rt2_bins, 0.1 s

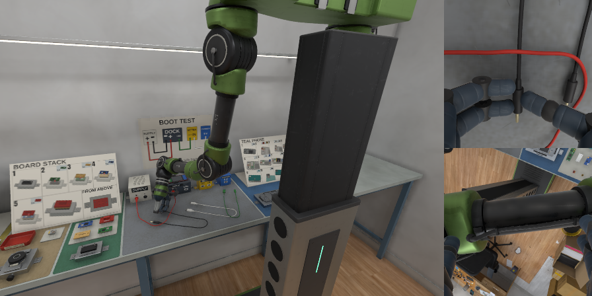R 170 -382 1563, -20 37 -91, 40 -82 -42, 126, tips 0 -75 146, 12 74 147, -12 74 147. L 367 431 869, -1 4 -100, -84 54 3, 5, tips 0 11 129, 12 -11 131, -12 -11 130. Base. Camera -509 480 1525, 87 -36 -35, -37 -93 2

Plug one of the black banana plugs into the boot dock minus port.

0 128 128 128 128 128 128 0 128 128 128 128 128 128 128 128 128 131 126 135 123 123 117 255 128 128 128 128 128 128 128 128 128 128 128 128
